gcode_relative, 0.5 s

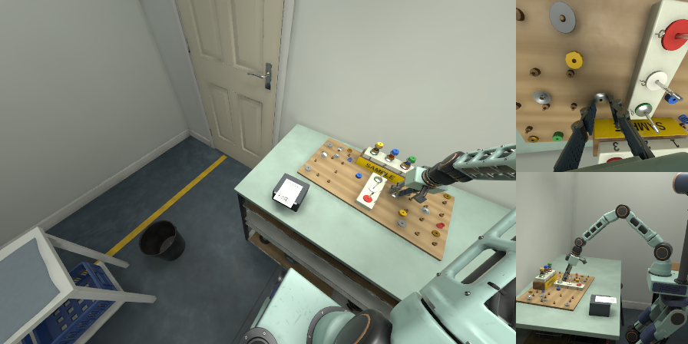R 665 -61 38, 32 8 -94, -25 97 0, 30. Base. Camera -20 181 672, 50 38 -78, 61 -80 0

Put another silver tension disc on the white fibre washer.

G91 G1 X-0.5 Y1.4 Z13.0 A0.0 B0.1 C0.5 S26.4
